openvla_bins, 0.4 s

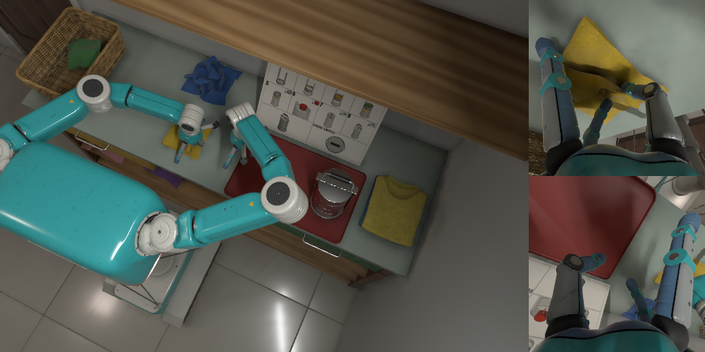R -60 -90 1286, 1 34 94, -72 -65 24, 44, tips 0 -29 123, 92 0 112, 0 29 124, -93 0 111. L -268 -128 1437, -19 25 95, 87 49 4, 23, tips 0 18 123, 90 0 114, 0 -18 123, -95 0 110. Base. Camera 1330, 0 -34 -94

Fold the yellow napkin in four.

128 128 128 128 128 128 90 128 128 128 128 128 128 128 128 128 128 128 128 133 131 128 126 133 126 47 128 128 128 129 128 127 128 128 128 128 128 128 128 128 128
